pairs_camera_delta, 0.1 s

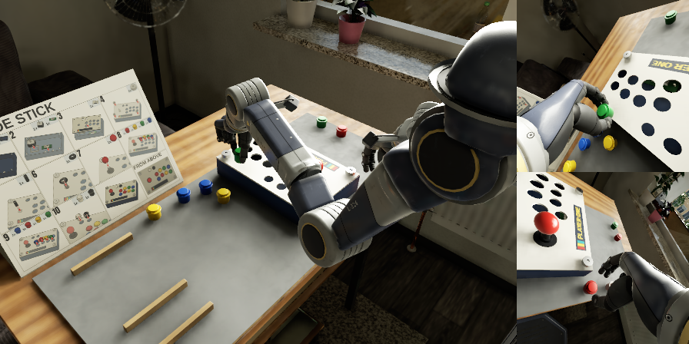R 278 6 1031, -2 78 62, -23 -61 76, 45, tips 14 17 124, 23 77 126, 6 77 125, -10 40 66, -22 39 60. L -42 -45 1034, -2 79 61, 29 59 -75, 23, tips 15 -29 124, 23 -66 125, 6 -67 125, -10 -42 56, -22 -42 51. Base. Camera 715, 2 -78 -62

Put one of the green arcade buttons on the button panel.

R: position x=+0 y=+0 z=+0 grip=-1 thumb thumb_x=+0 thumb_y=+0 thumb_z=+0 index index_x=+0 index_y=+0 index_z=+0 middle middle_x=+0 middle_y=+0 middle_z=+0 ring ring_x=+0 ring_y=+0 ring_z=+0 little little_x=+0 little_y=+0 little_z=+0 | L: position x=+27 y=-25 z=+23 rotation rx=+0.1 ry=+0.2 rz=+0.1 grip=-15 thumb thumb_x=+1 thumb_y=-9 thumb_z=-2 index index_x=+0 index_y=+4 index_z=-1 middle middle_x=+0 middle_y=+4 middle_z=-2 ring ring_x=+0 ring_y=+0 ring_z=+0 little little_x=+1 little_y=+0 little_z=+0 | base forward=+0 left=+0 turn_left=+0.0
